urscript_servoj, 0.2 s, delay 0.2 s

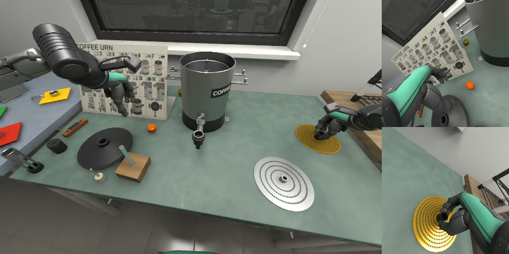R joints 88 84 -84 99 -123 50 -130, 570 -484 766, 2 -2 -100, 93 -37 2, 20, tips 15 28 124, 24 64 125, 6 63 125, -10 40 66, -21 40 59. L joints 102 65 -76 121 59 -82 62, 554 222 902, 3 2 -100, -99 -12 -3, 54, tips 15 -12 124, 24 -81 125, 6 -81 125, -10 -40 66, -21 -39 60. Torso joints 136. Base. Head 2 30. Camera 209 3 1170, 69 3 -72, 3 -100 -1
servoj([1.5367, 1.4690, -1.4633, 1.7205, -2.1411, 0.8788, -2.2772]) # right
rq_move(202) # right
set_thumb([0.015, 0.028, 0.124]) # right
set_index([0.024, 0.064, 0.125]) # right
set_middle([0.006, 0.063, 0.125]) # right
set_ring([-0.010, 0.040, 0.066]) # right
set_little([-0.021, 0.040, 0.059]) # right
servoj([1.7797, 1.1299, -1.3260, 2.1082, 1.0341, -1.4346, 1.0846]) # left
rq_move(112) # left
set_thumb([0.015, -0.012, 0.124]) # left
set_index([0.024, -0.081, 0.125]) # left
set_middle([0.006, -0.081, 0.125]) # left
set_ring([-0.010, -0.040, 0.066]) # left
set_little([-0.021, -0.039, 0.060]) # left
set_torso([0.136])
set_base([0.000, 0.000, 0.0000])
set_head([0.0356, 0.5306])

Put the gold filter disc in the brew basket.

servoj([1.5604, 1.4732, -1.4357, 1.7482, -2.1270, 0.9365, -2.2808]) # right
rq_move(247) # right
set_thumb([0.016, 0.040, 0.121]) # right
set_index([0.023, 0.060, 0.124]) # right
set_middle([0.006, 0.058, 0.123]) # right
set_ring([-0.010, 0.040, 0.061]) # right
set_little([-0.020, 0.040, 0.056]) # right
servoj([1.7797, 1.1309, -1.3258, 2.1090, 1.0344, -1.4342, 1.0845]) # left
set_little([-0.021, -0.039, 0.059]) # left
set_base([0.000, 0.000, -0.0002])
